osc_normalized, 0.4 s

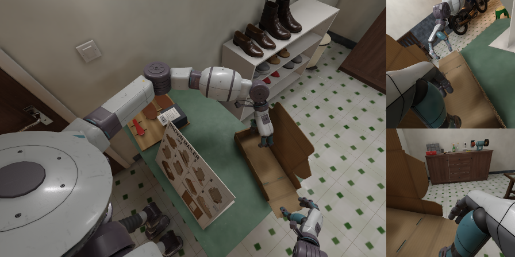R 670 -356 846, 19 54 -82, 95 -31 2, 70, tips 21 13 153, 30 104 155, 5 104 155. L 776 -40 896, 0 1 -100, 24 97 1, 57, tips 21 -19 153, 30 -97 154, 6 -97 155. Base. Camera 308 -216 1735, 26 44 -86, 79 -61 -7

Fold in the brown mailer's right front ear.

[0.009, 0.057, 0.012, -0.023, 0.014, -0.002, -0.34, -0.001, -0.024, 0.000, 0.001, 0.031, 0.000, 0.000, 0.025, 0.000, 0.035, -0.152, -0.351, -0.006, -0.002, 0.013, -0.14, 0.000, 0.024, 0.000, -0.002, -0.026, 0.000, 0.000, -0.022, 0.003, 0.000, 0.000, 0.000]
